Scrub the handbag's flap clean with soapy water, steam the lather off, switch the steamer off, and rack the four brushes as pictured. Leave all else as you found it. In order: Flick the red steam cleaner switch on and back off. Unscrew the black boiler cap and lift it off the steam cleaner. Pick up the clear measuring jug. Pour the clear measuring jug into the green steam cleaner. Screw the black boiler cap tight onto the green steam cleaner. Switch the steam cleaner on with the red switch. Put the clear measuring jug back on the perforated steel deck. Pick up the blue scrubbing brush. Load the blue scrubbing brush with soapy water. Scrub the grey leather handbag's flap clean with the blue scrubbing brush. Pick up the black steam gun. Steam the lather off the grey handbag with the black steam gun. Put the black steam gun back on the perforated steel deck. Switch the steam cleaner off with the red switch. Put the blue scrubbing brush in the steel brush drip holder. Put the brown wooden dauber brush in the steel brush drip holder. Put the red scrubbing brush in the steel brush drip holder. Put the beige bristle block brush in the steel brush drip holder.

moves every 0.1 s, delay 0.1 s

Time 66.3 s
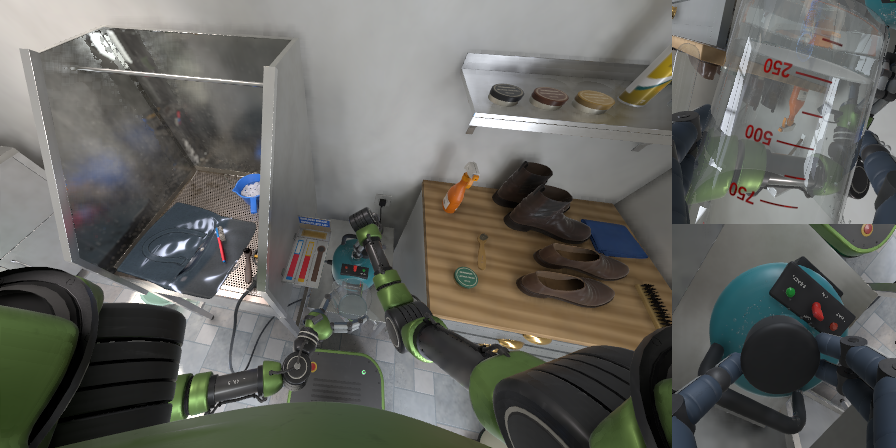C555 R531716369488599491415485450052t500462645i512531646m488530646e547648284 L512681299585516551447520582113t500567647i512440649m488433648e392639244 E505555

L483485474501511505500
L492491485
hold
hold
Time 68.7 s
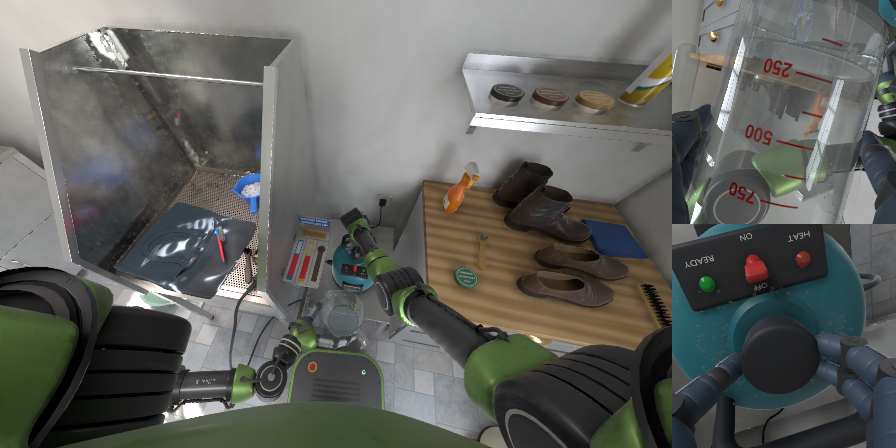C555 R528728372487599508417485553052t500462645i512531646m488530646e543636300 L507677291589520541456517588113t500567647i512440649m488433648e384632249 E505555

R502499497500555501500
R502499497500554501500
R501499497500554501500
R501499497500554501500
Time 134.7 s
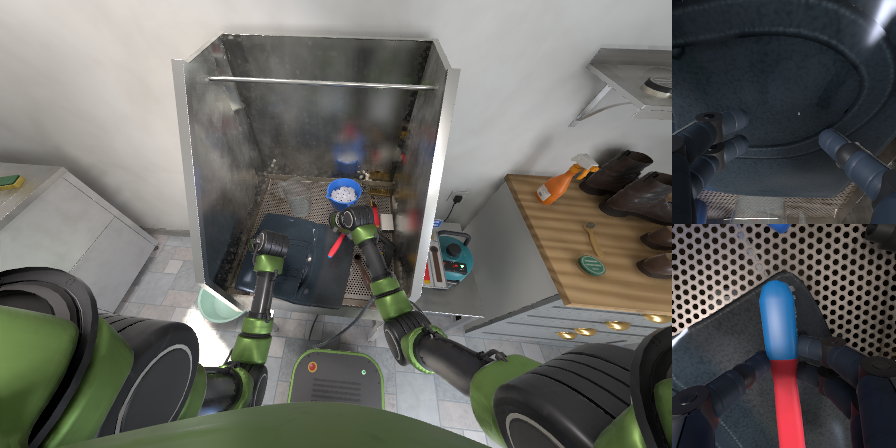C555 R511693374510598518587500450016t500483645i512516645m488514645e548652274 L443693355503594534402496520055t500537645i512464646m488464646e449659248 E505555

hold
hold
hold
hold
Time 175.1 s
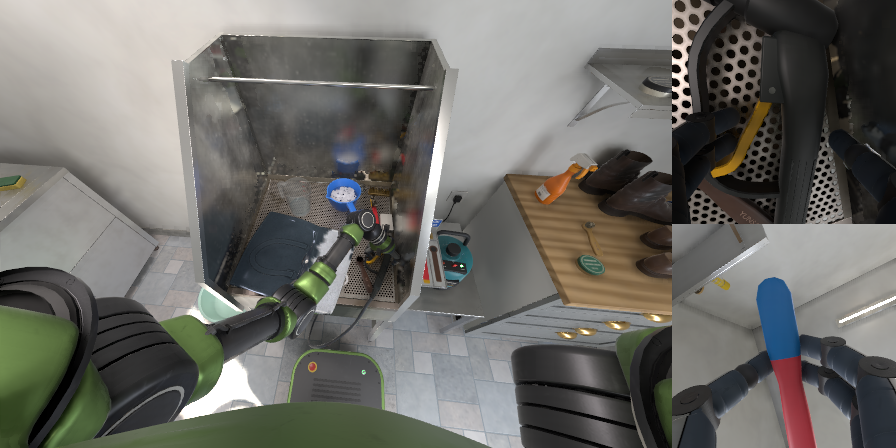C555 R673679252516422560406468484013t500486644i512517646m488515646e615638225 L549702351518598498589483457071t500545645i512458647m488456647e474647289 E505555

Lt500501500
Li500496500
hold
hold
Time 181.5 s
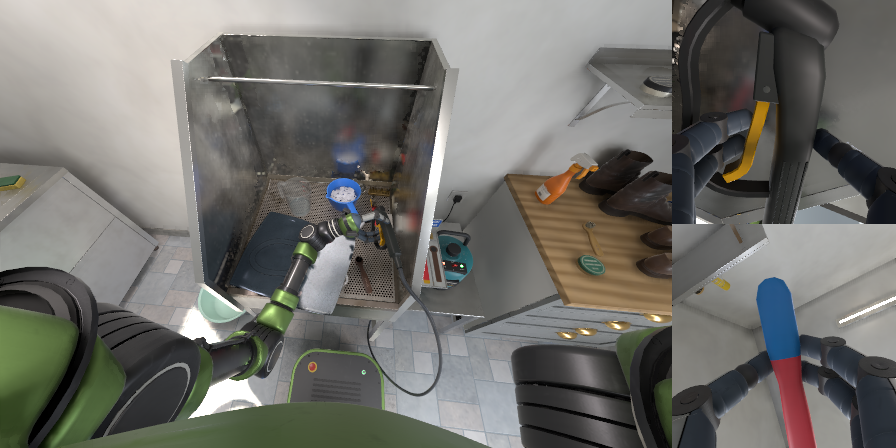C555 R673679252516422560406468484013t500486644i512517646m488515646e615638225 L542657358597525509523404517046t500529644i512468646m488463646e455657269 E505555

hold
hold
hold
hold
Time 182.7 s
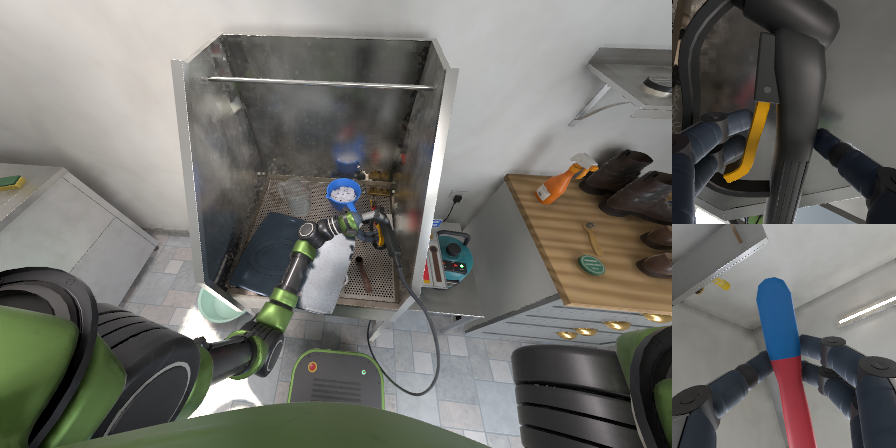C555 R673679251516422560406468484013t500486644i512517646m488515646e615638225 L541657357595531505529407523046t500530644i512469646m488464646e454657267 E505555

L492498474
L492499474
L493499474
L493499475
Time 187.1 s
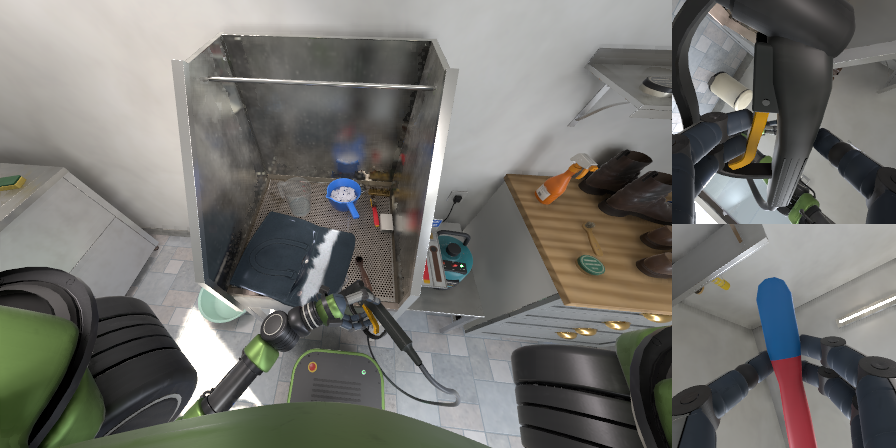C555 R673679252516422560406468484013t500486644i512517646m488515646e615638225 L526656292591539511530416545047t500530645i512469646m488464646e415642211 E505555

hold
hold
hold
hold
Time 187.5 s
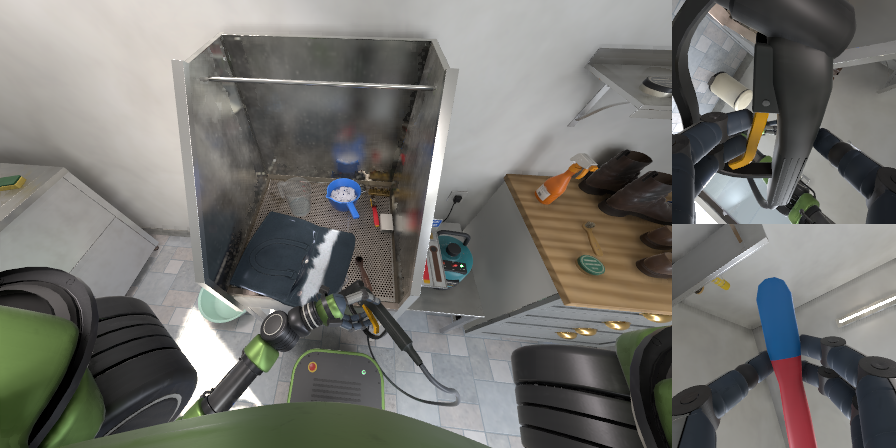C555 R673679252516422560406468484013t500486644i512517646m488515646e615638225 L526656292591539511530416545047t500530645i512469646m488464646e415642211 E505555

hold
hold
hold
hold
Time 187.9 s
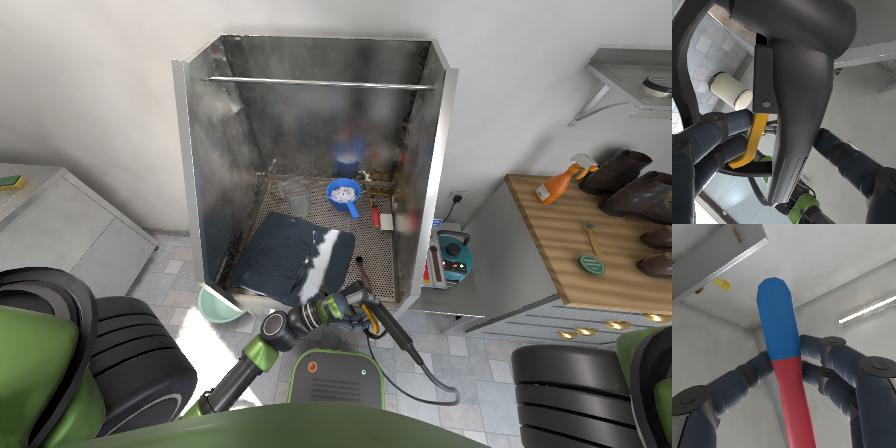C555 R673679252516422560406468484013t500486644i512517646m488515646e615638225 L526656292591539511530416545047t500530645i512469646m488464646e415642211 E505555

hold
hold
hold
hold
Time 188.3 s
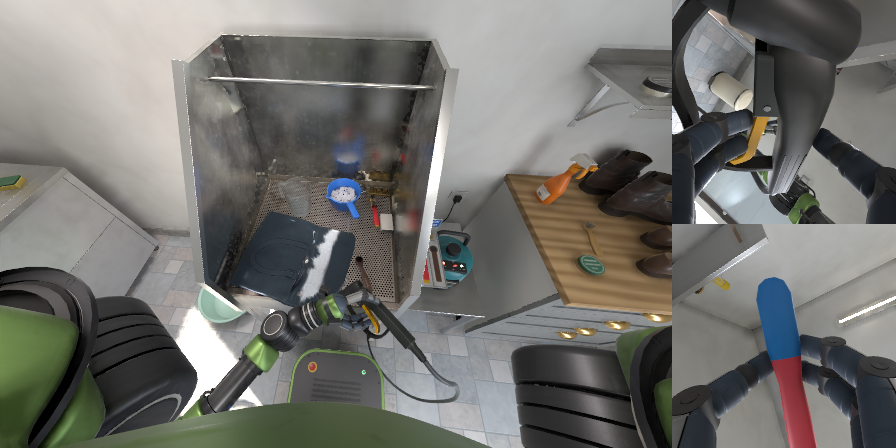C555 R673679252516422560406468484013t500486644i512517646m488515646e615638225 L526656292591539511530416545046t500530645i512469646m488465646e415642211 E505555

hold
hold
hold
hold
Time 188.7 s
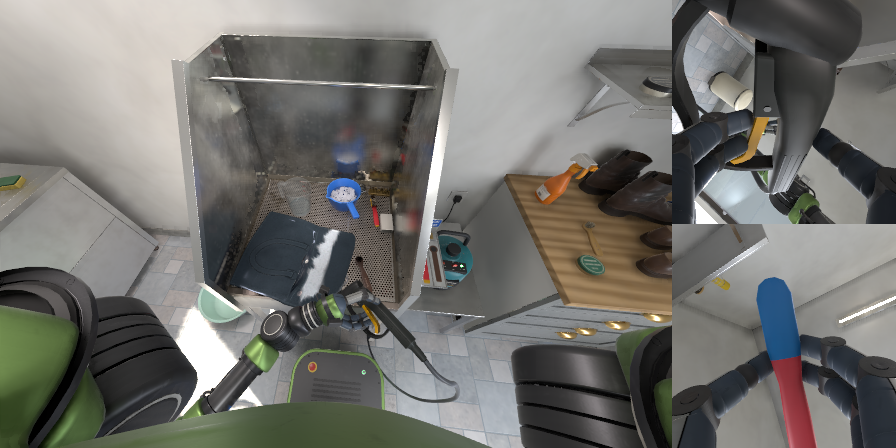C555 R673679252516422560406468484013t500486644i512517646m488515646e615638225 L526656292591539511530416545046t500530645i512469646m488465646e415642211 E505555

hold
hold
hold
hold
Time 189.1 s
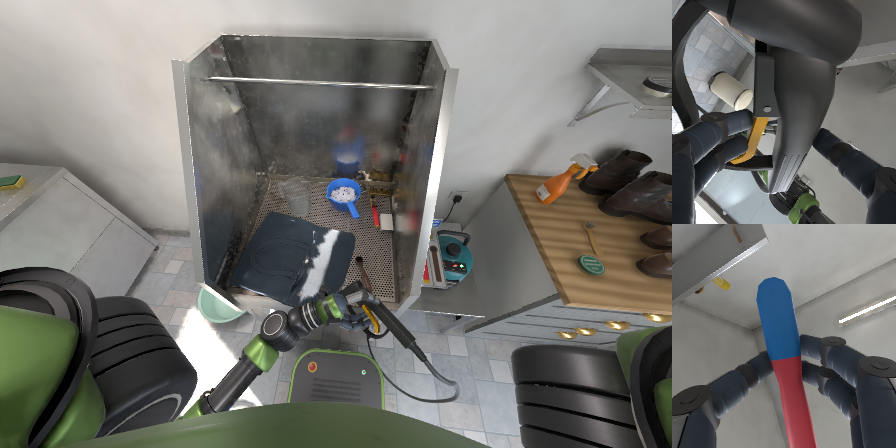C555 R673679252516422560406468484013t500486644i512517646m488515646e615638225 L526656292591539511530416545046t500530645i512469646m488465646e415642211 E505555

hold
hold
hold
hold
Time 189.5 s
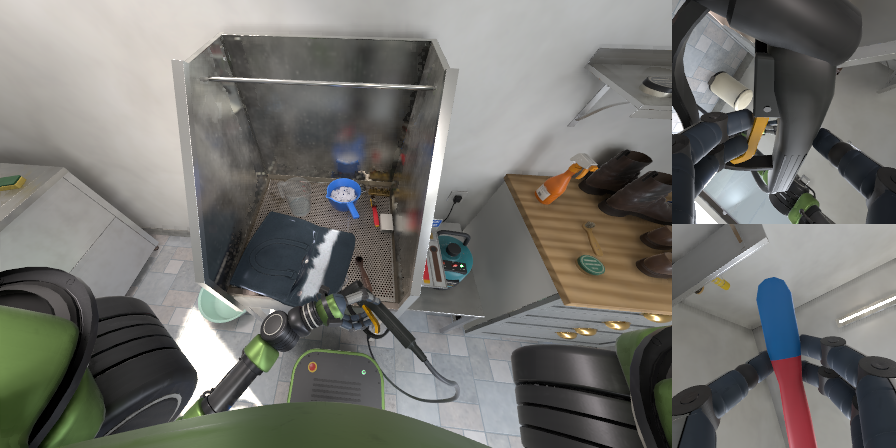C555 R673679252516422560406468484013t500486644i512517646m488515646e615638225 L526656292591539511530416545046t500530645i512469646m488465646e415642211 E505555

hold
hold
hold
hold
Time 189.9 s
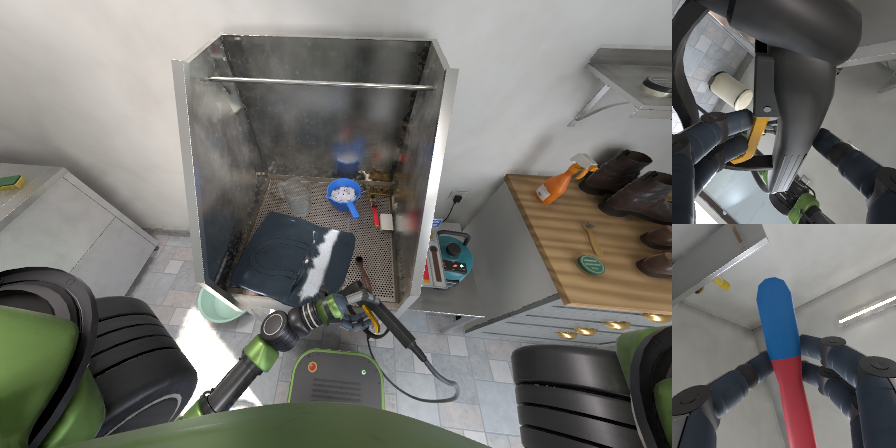C555 R673679252516422560406468484013t500486644i512517646m488515646e615638225 L526656292591539511530416545046t500530645i512469646m488465646e415642211 E505555

hold
hold
hold
hold
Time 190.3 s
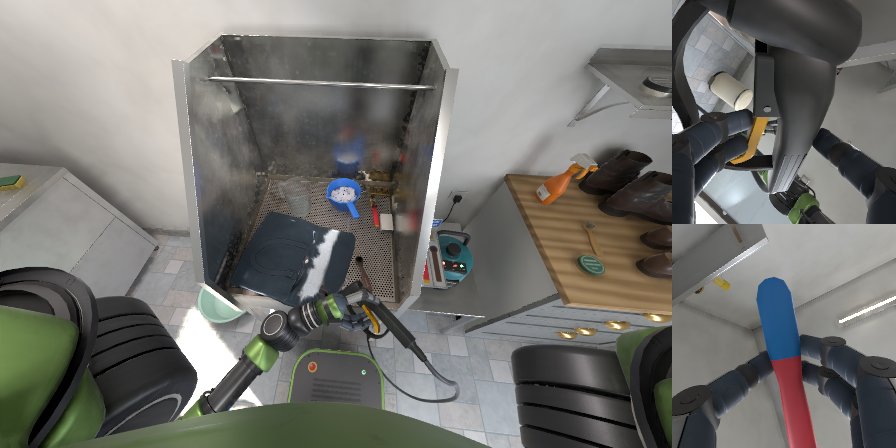C555 R673679252516422560406468484013t500486644i512517646m488515646e615638225 L526656292591539511530416545046t500530645i512469646m488465646e415642211 E505555

hold
hold
hold
hold
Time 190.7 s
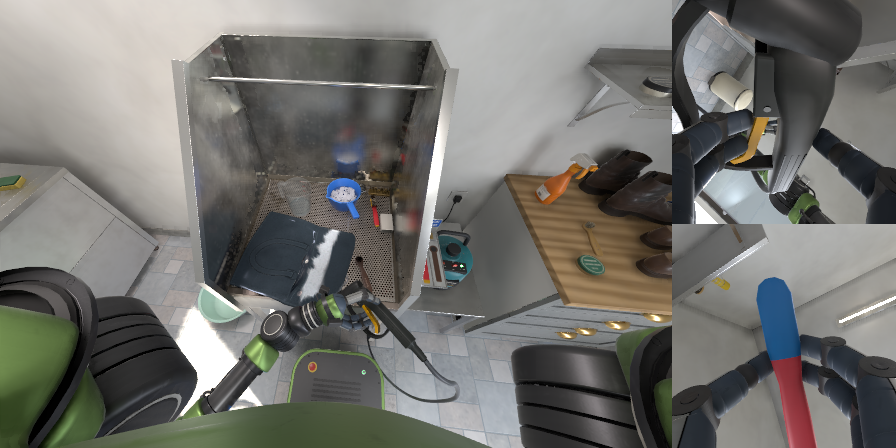C555 R673679252516422560406468484013t500486644i512517646m488515646e615638225 L526656292591539511530416545046t500530645i512469646m488465646e415642211 E505555

hold
hold
hold
hold
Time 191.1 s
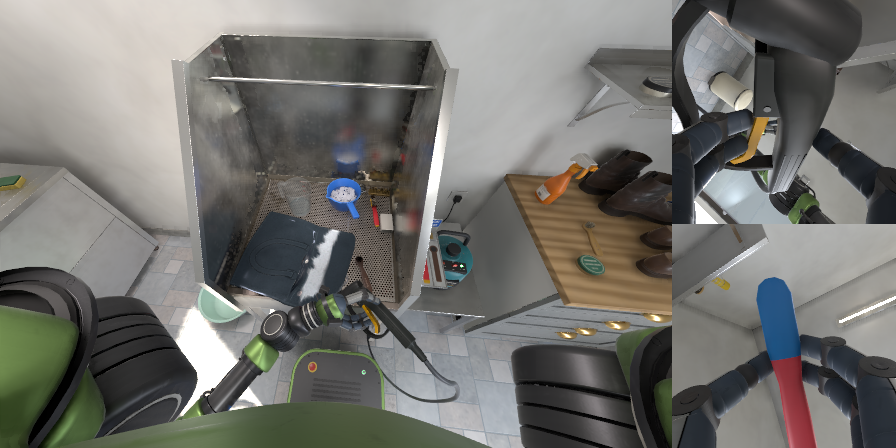C555 R673679252516422560406468484013t500486644i512517646m488515646e615638225 L526656292591539511530416545046t500530645i512469646m488465646e415642211 E505555

hold
hold
hold
hold
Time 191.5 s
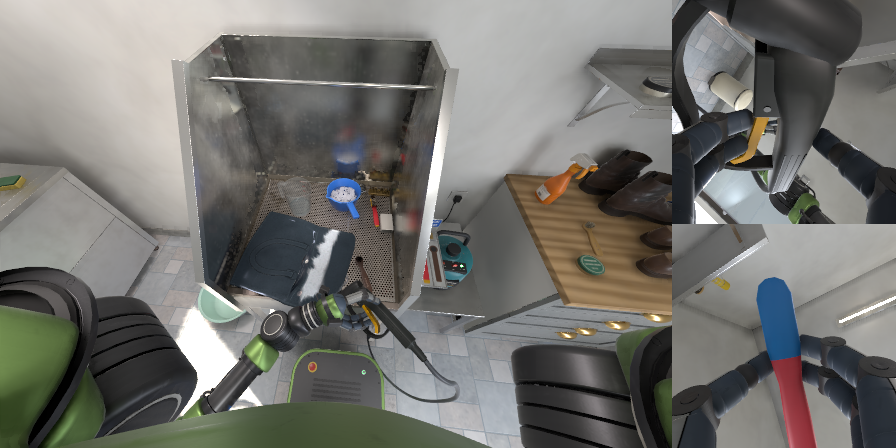C555 R673679252516422560406468484013t500486644i512517646m488515646e615638225 L526656292591539511530416545046t500530645i512469646m488465646e415642211 E505555

hold
hold
hold
hold
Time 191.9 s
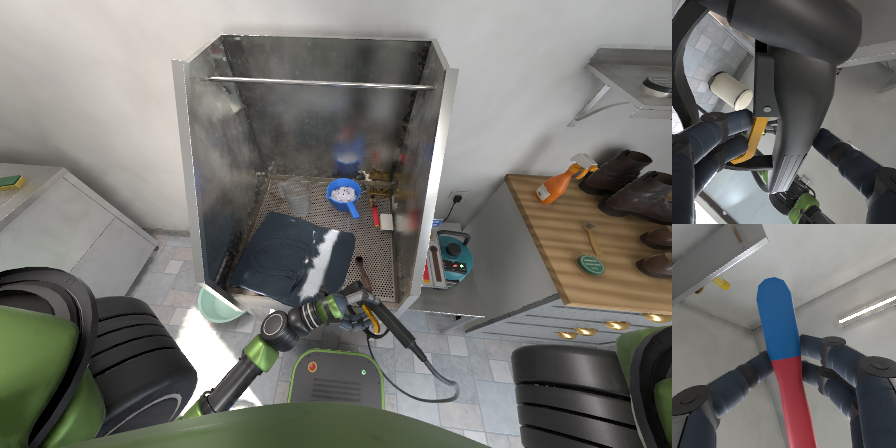C555 R673679252516422560406468484013t500486644i512517646m488515646e615638225 L526656292591539511530416545046t500530645i512469646m488465646e415642211 E505555

hold
hold
hold
hold
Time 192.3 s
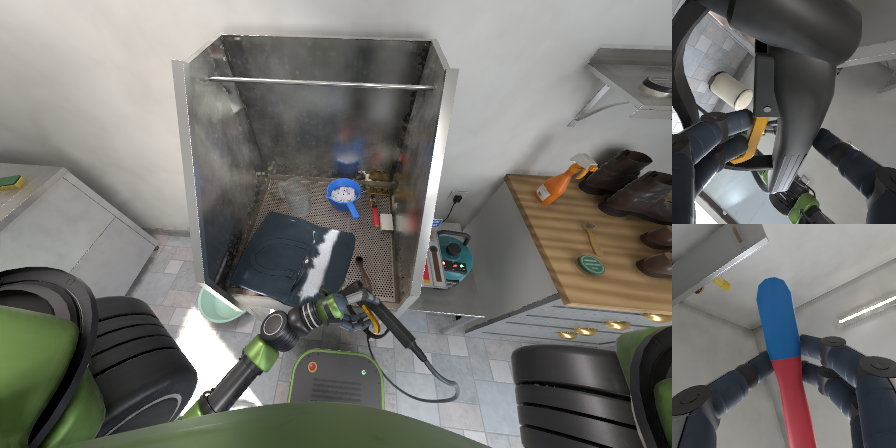C555 R673679252516422560406468484013t500486644i512517646m488515646e615638225 L526656292591539511530416545046t500530645i512469646m488465646e415642211 E505555

hold
hold
hold
hold
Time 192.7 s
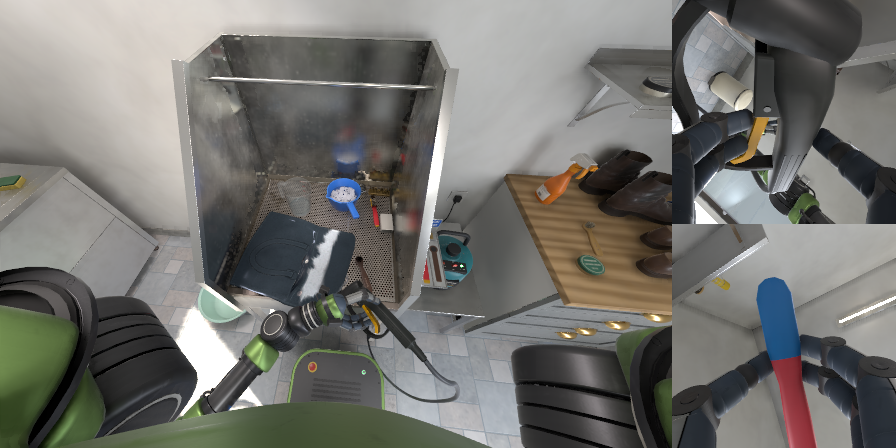C555 R673679252516422560406468484013t500486644i512517646m488515646e615638225 L526656292591539511530416545046t500530645i512469646m488465646e415642211 E505555

hold
hold
hold
hold
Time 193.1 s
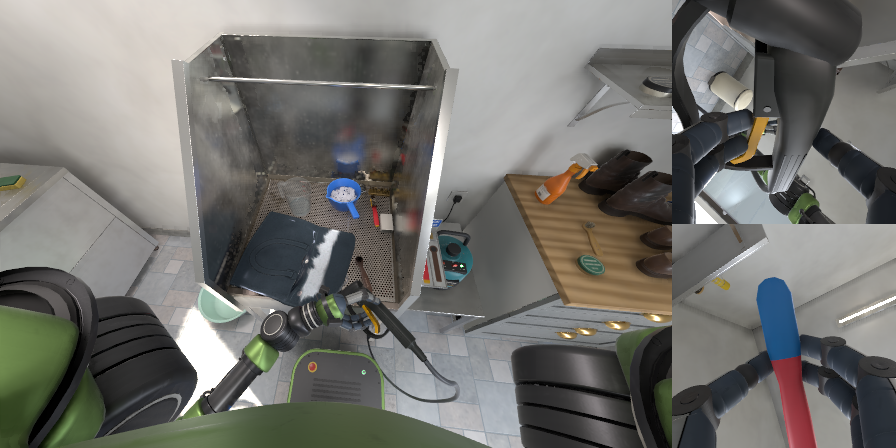C555 R673679252516422560406468484013t500486644i512517646m488515646e615638225 L526656292591539511530416545046t500530645i512469646m488465646e415642211 E505555

hold
hold
hold
hold
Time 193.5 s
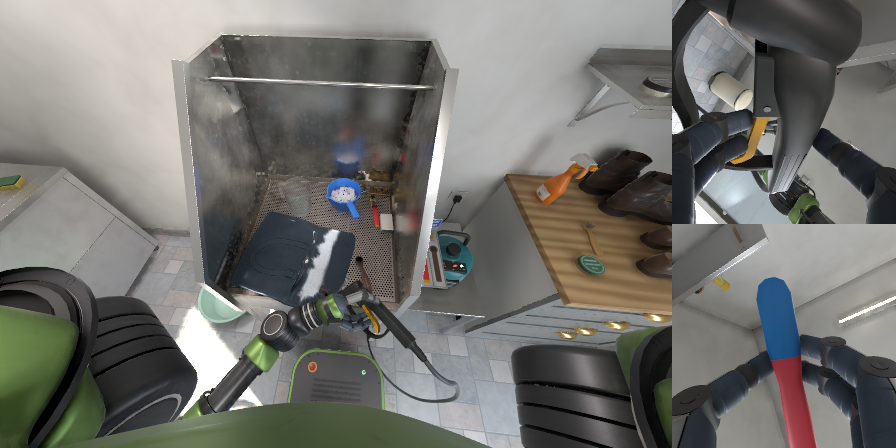C555 R673679252516422560406468484013t500486644i512517646m488515646e615638225 L526656292591539511530416545046t500530645i512469646m488465646e415642211 E505555

hold
hold
hold
Li500524494m500521493
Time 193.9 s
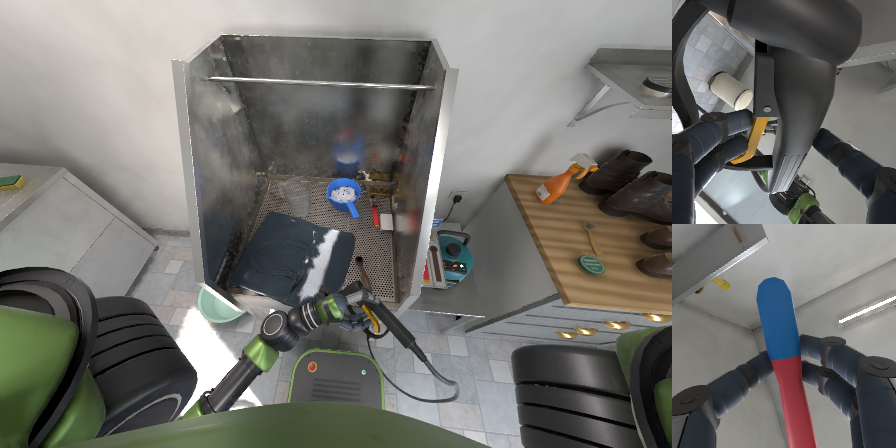C555 R673679252516422560406468484013t500486644i512517646m488515646e615638225 L526656292591539511530416545046t500530645i512469646m488465646e415642211 E505555

hold
hold
hold
hold
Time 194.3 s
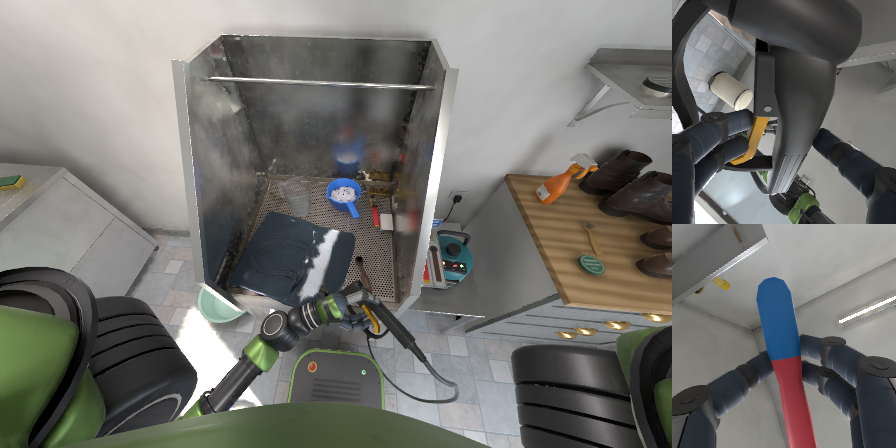C555 R673679252516422560406468484013t500486644i512517646m488515646e615638225 L526656292591539511530416545046t500530645i512469646m488465645e415642211 E505555

hold
hold
hold
hold
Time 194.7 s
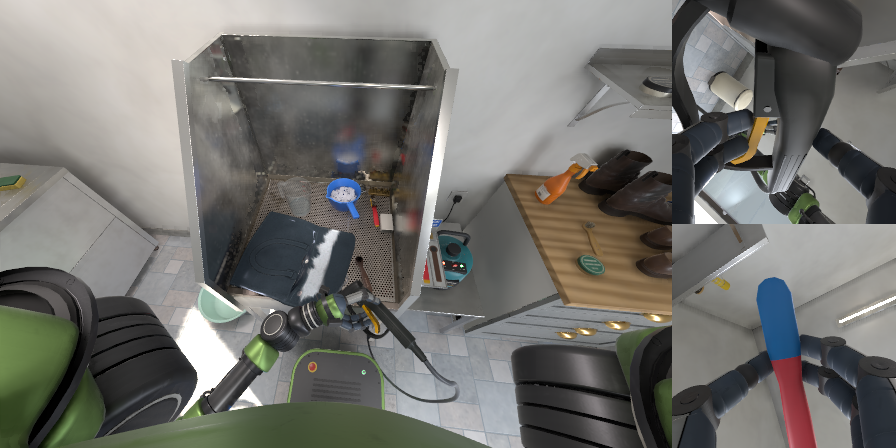C555 R673679252516422560406468484013t500486644i512517646m488515646e615638225 L526656292591539511530416545046t500530645i512469646m488465645e415642211 E505555

hold
hold
hold
hold
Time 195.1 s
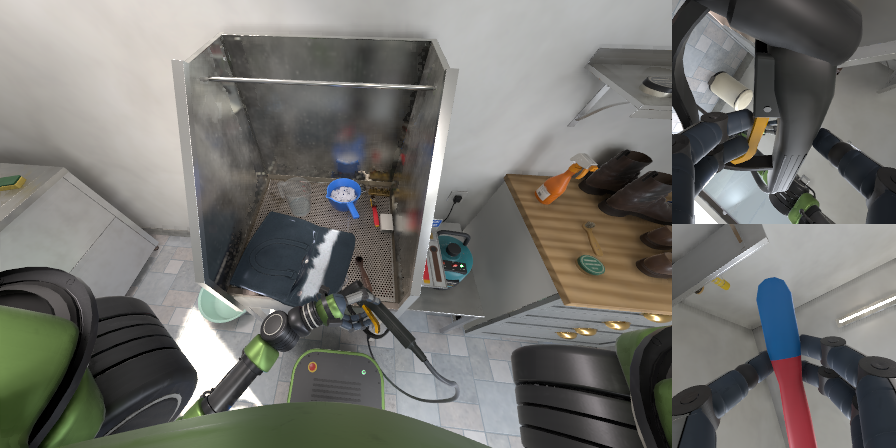C555 R673679252516422560406468484013t500486644i512517646m488515646e615638225 L526656292591539511530416545046t500530645i512469646m488465645e415642211 E505555

hold
hold
hold
hold
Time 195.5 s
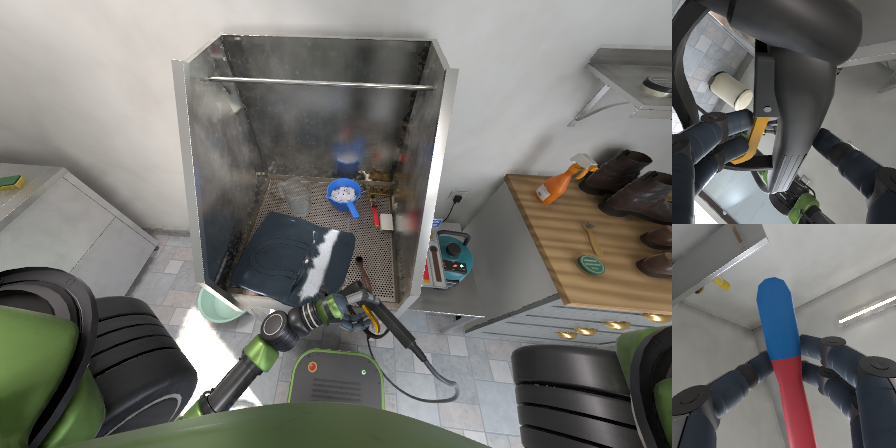C555 R673679252516422560406468484013t500486644i512517646m488515646e615638225 L526656292591539511530416545046t500530645i512469646m488465645e415642211 E505555

hold
hold
hold
hold
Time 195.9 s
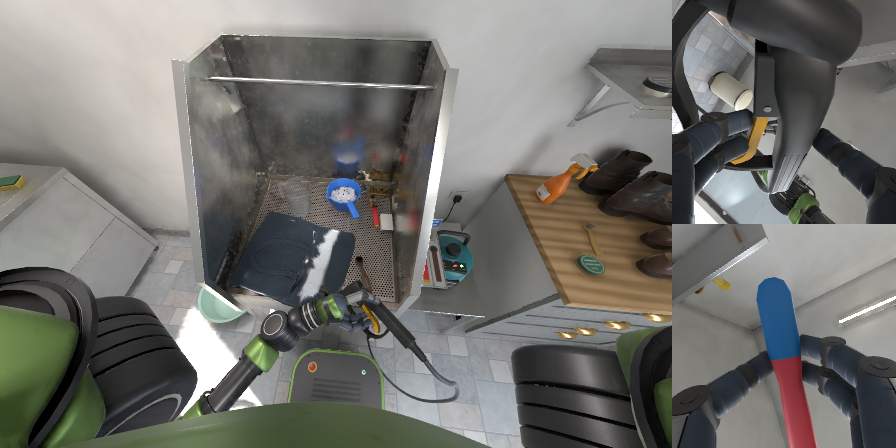C555 R673679252516422560406468484013t500486644i512517646m488515646e615638225 L526656292591539511530416545046t500530645i512469646m488465645e415642211 E505555

hold
hold
hold
hold
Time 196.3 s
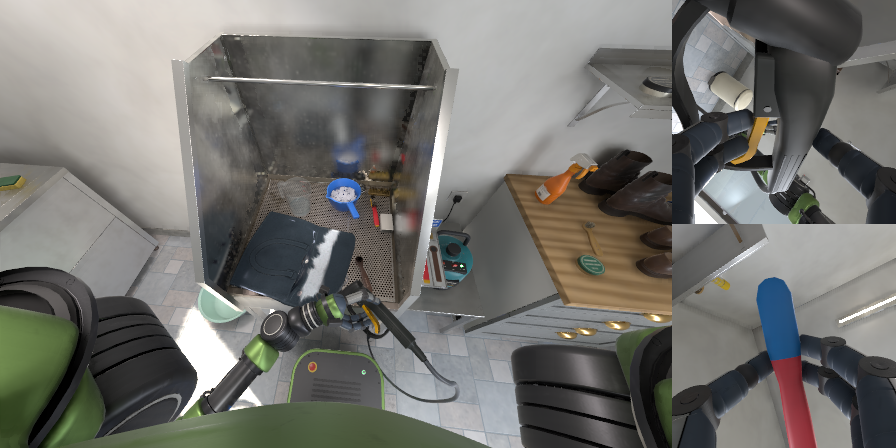C555 R673679252516422560406468484013t500486644i512517646m488515646e615638225 L526656292591539511530416545046t500530645i512469646m488465645e415642211 E505555

hold
hold
hold
hold
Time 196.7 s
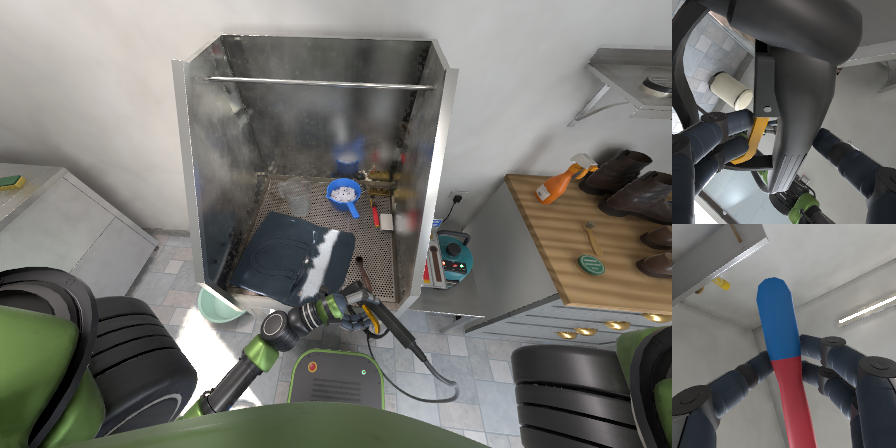C555 R673679252516422560406468484013t500486644i512517646m488515646e615638225 L526656292591539511530416545046t500530645i512469646m488465645e415642211 E505555

L501500504502499494500
L504503509503498488500
L506505514504497484500
L506505518504497483500
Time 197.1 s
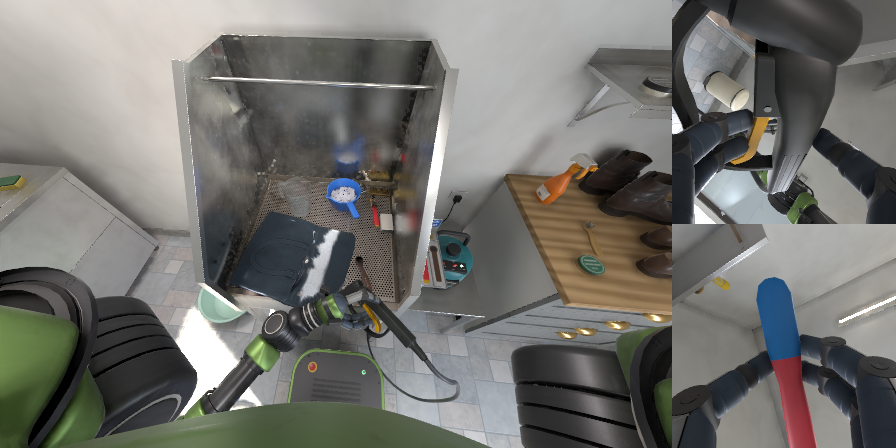C555 R673679252516422560406468484013t500486644i512517646m488515646e615638225 L527657293594533513525413543046t500530645i512469646m488465645e416644213 E505555

L506503522503497486500
L505501525502499489500
L505498526501500493500
L505499526501501497500t500485494i500516496m500514499
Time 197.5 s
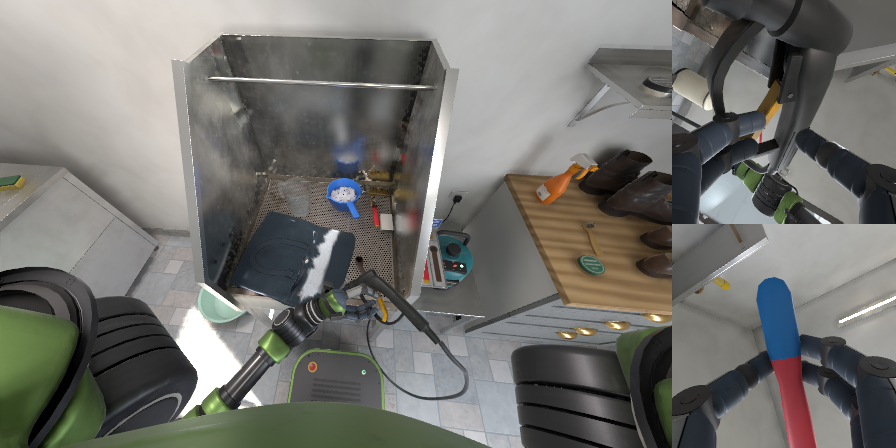C555 R673679252516422560406468484013t500486644i512517646m488515646e615638225 L530657302597518516510409540003t500506637i512490641m488483640e423648218 E505555

L505499525t500514509i500490506m500490507
L503500518500501500500t500512510i500493507m500493507
Lt500510508i500495505m500496505
Lt500500502m500502501
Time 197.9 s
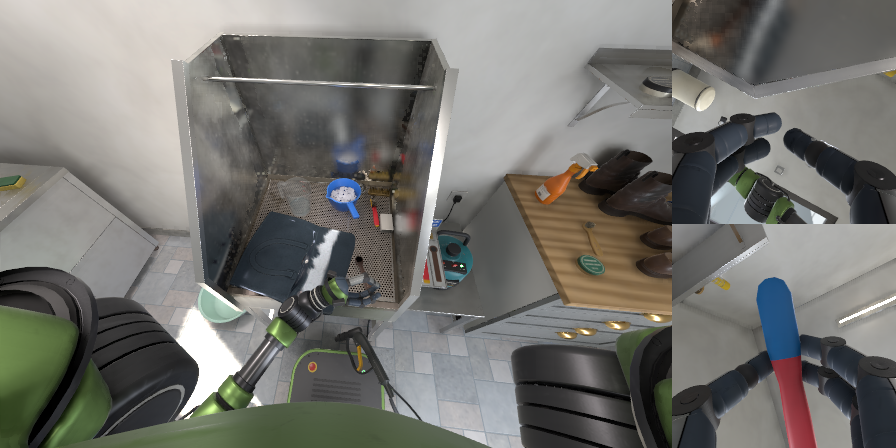C555 R673679252516422560406468484013t500486644i512517646m488515646e615638225 L532657308598517515510409540015t500515645i512486646m488479646e429651222 E505555

Lt500496500i500505500m500504500
Lt500495500i500505500m500505500
Lt500496500i500505500
Lt500496500i500505500m500504500
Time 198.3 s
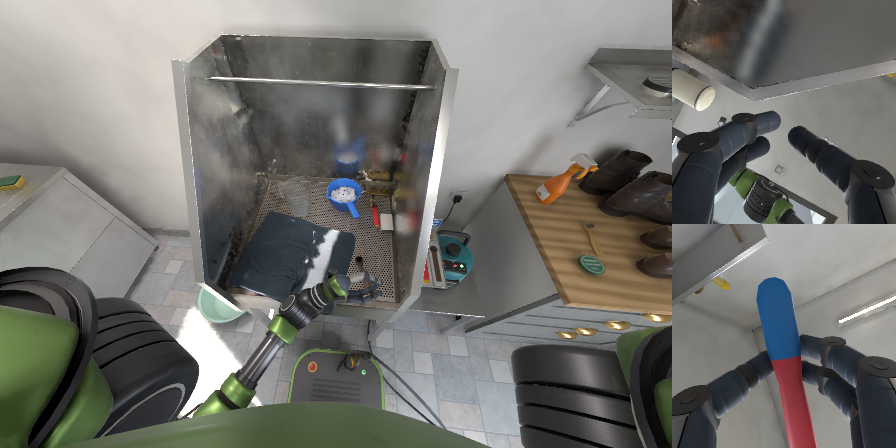C555 R673679252516422560406468484013t500486644i512517646m488515646e615638225 L532657308597517515510409540007t500510645i512490647m488483646e429651222 E505555

Lt500496500i500505500m500505500
Lt500496500
Lm500505500
Lm500505500
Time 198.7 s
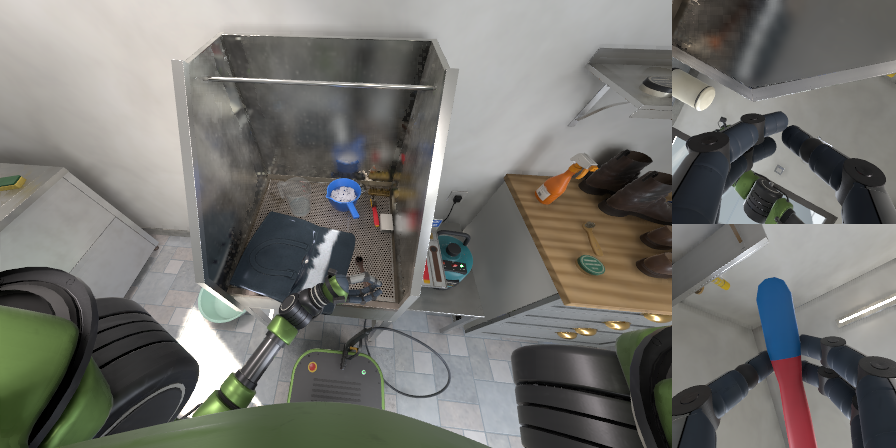C555 R673679252516422560406468484013t500486644i512517646m488515646e615638225 L532657308597517515510409540000t500506645i512495647m488488646e429651222 E505555

Lm500505500
Lm500505500
Lt500494497i500505497m500504498
Rt500517493i500482492 Lt500483491i500514493m500511494
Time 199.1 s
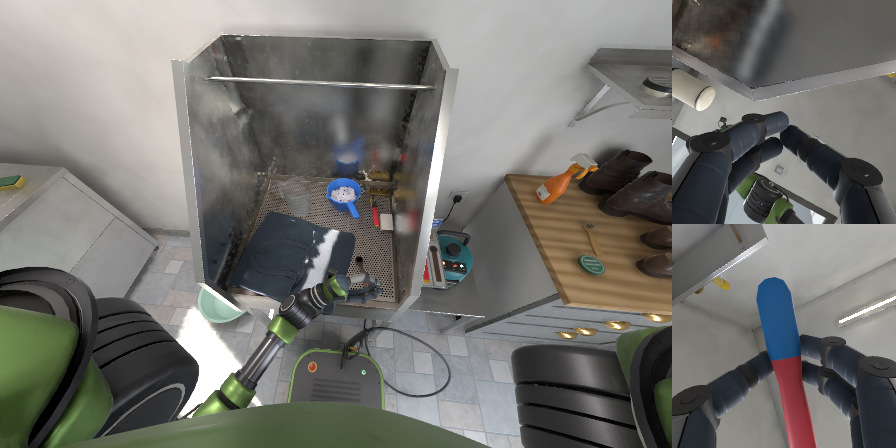C555 R673679252516422560406468484013t500486644i512517646m488515646e615638225 L532657308597517515510409540000t500505645i512495647m488494646e429651222 E505555

Lt500474483i500521488m500518489
Lt500479487i500518491m500515492
Lt500487493i500513494m500510496
Lt500495497i500506497m500504498
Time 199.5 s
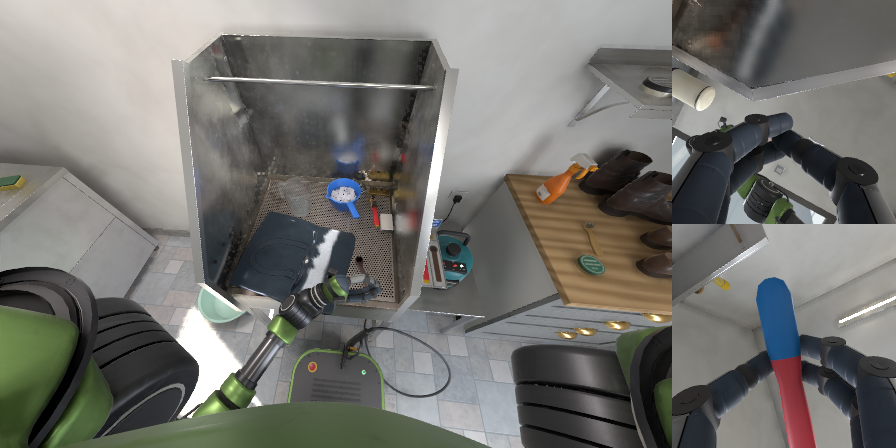C555 R673679252516422560406468484013t500486644i512517646m488515646e615638225 L532657308597517515510409540000t500500642i512498645m488496645e429651222 E505555

Lt500501501i500501500m500499501
Lt500503501i500499500m500497501
hold
Lt500502500
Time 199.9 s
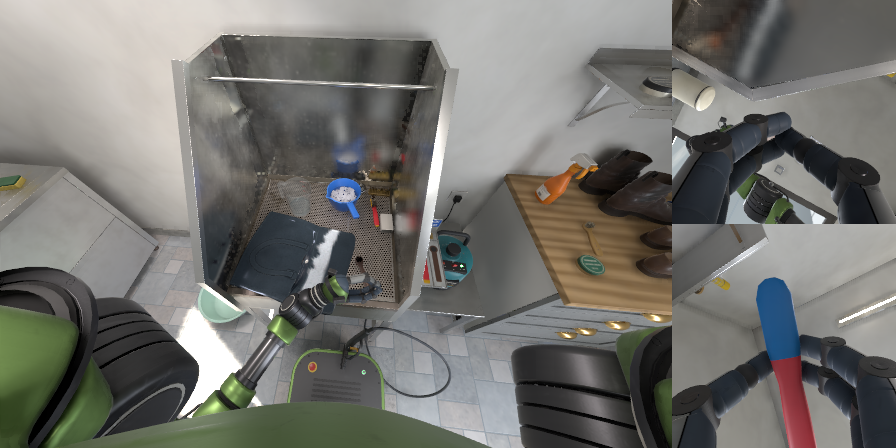C555 R673679252516422560406468484013t500486644i512517646m488515646e615638225 L532657308597517515510409540000t500502644i512496646m488494646e429651222 E505555

hold
hold
hold
hold
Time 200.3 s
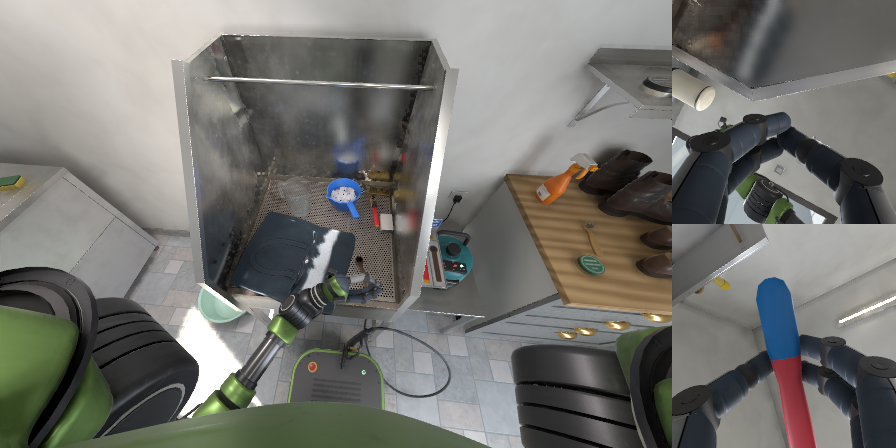C555 R673679252516422560406468484013t500486644i512517646m488515646e615638225 L532657308597517515510409540000t500503643i512497646m488493646e429651222 E505555

Lm500501500
hold
Lt500501500i500499500
hold
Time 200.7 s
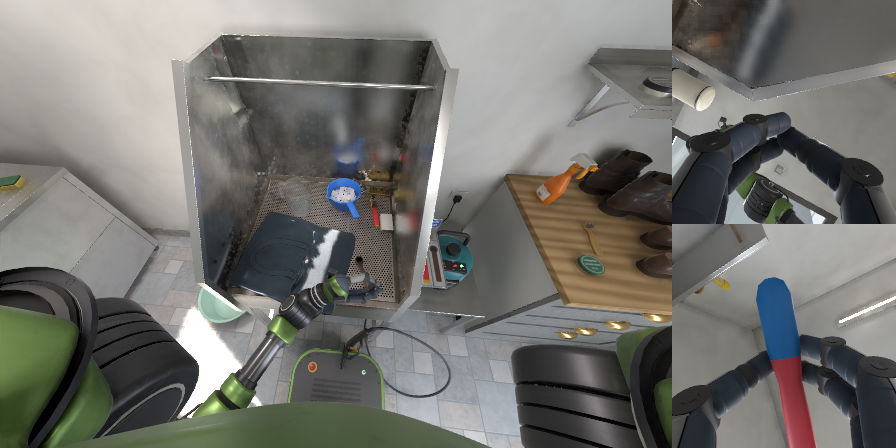C555 R673679252516422560406468484013t500486644i512517646m488515646e615638225 L532657308597517515510409540000t500504644i512497646m488493646e429651222 E505555

hold
hold
hold
hold
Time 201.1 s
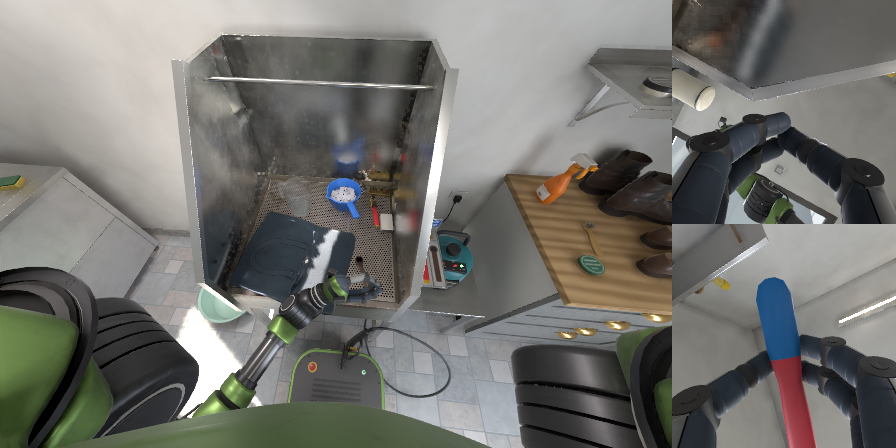C555 R673679252516422560406468484013t500486644i512517646m488515646e615638225 L532657308597517515510409540000t500504643i512496646m488494646e429651222 E505555

hold
hold
hold
hold
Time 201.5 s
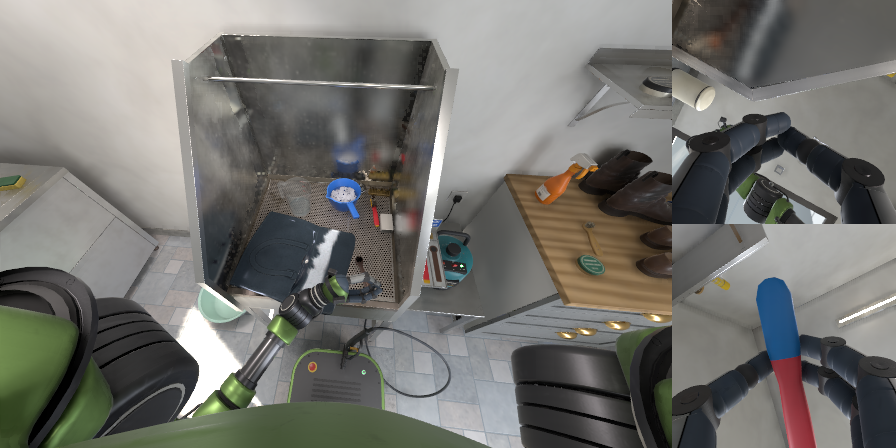C555 R673679252516422560406468484013t500486644i512517646m488515646e615638225 L532657308597517515510409540000t500504643i512496646m488494646e429651222 E505555

hold
Lt500501500
hold
hold
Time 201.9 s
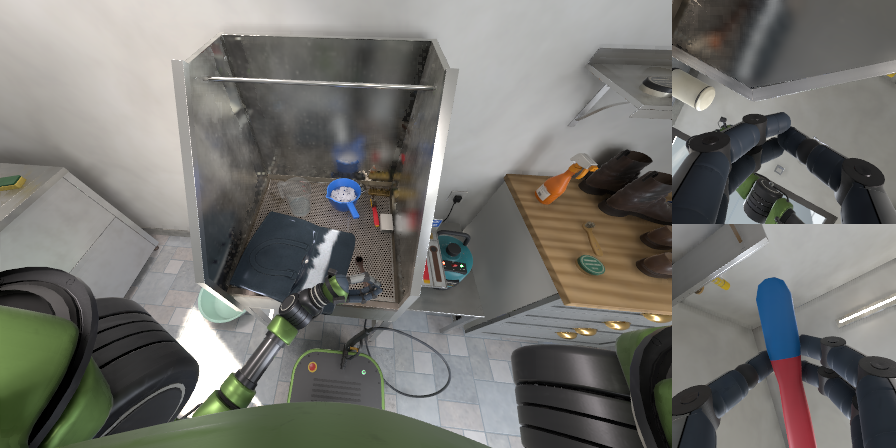C555 R673679252516422560406468484013t500486644i512517646m488515646e615638225 L532657308597517515510409540000t500504643i512496646m488494646e429651222 E505555

hold
hold
hold
hold
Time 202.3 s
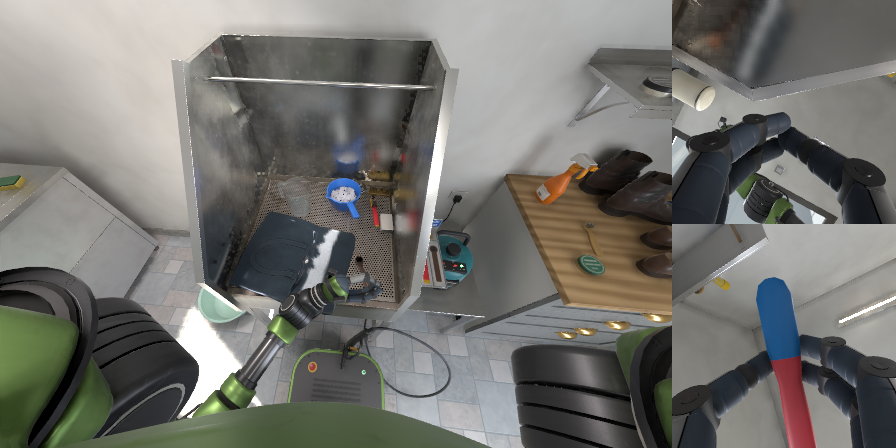C555 R673679252516422560406468484013t500486644i512517646m488515646e615638225 L532657308597517515510409540000t500504643i512496646m488494646e429651222 E505555

hold
hold
hold
hold
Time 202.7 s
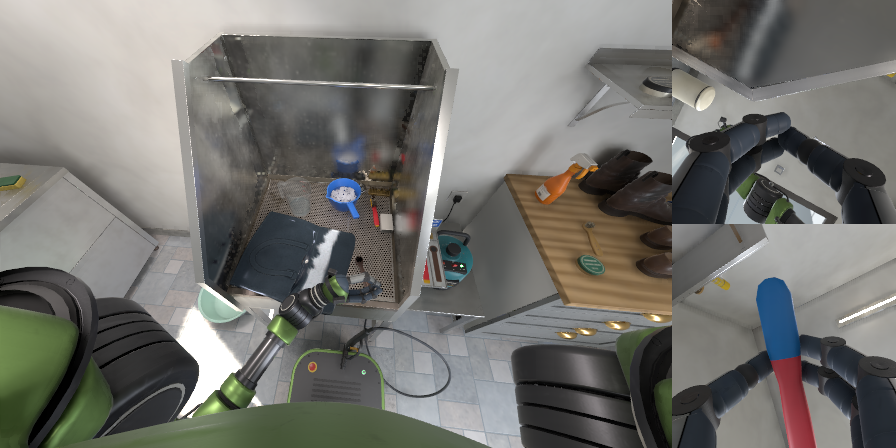C555 R673679252516422560406468484013t500486644i512517646m488515646e615638225 L532657308597517515510409540000t500504643i512496646m488494646e429651222 E505555

hold
hold
hold
hold
